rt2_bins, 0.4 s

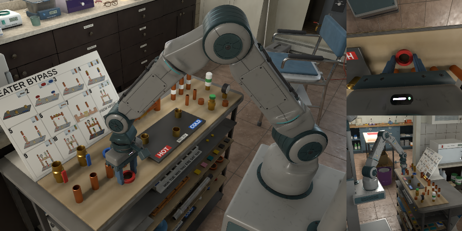R 488 233 22, 0 0 -100, 10 99 0, 47. Base. Camera 55 705 696, 41 -71 -58, -86 -51 2

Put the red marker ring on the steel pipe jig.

0 130 120 164 128 128 128 170 128 128 128
